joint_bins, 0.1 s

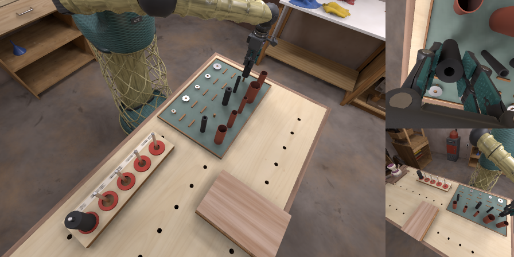R joints 108 -13 68 76 -65 -71 -115, 658 372 1052, 0 0 -100, 26 -97 0, 35. Torso joints 740. Base. Camera 1072 -382 1697, -37 35 -86, 63 78 4

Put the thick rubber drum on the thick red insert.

130 128 129 128 129 127 127 59 128 128 128 128
